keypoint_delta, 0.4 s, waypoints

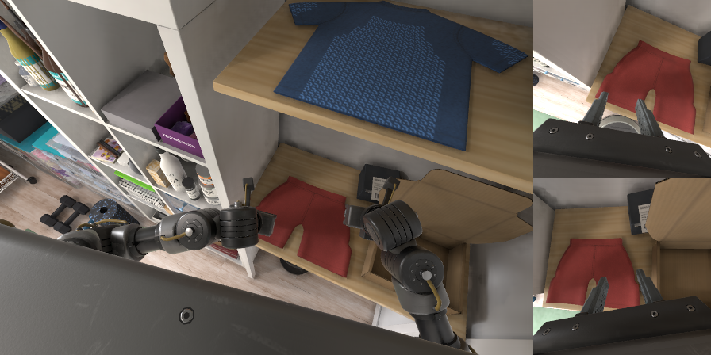R 240 617 269, 8 88 47, 98 1 -19, 50. L -27 644 283, 14 86 49, 96 0 -28, 49. Base. Head 14 57. Camera 814, -1 85 53, 100 1 0

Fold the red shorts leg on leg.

R496500505502501500502500500 L497502504499500500499501500
